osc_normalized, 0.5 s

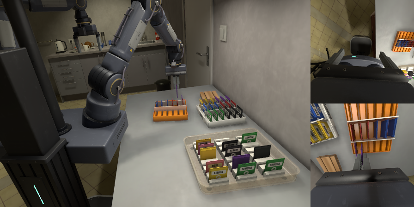R 411 -453 131, 0 0 -100, -5 100 0, 5. L 377 -1 381, 0 0 -100, 0 -100 0, 110. Base. Camera -605 -508 500, 89 17 -41, 13 -99 -11

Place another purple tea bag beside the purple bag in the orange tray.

[-0.019, -0.005, -0.228, 0.000, 0.000, 0.000, 0.90, 0.000, 0.000, 0.000, 0.000, 0.000, 0.000, -1.00, 0.000, 0.000, 0.000]
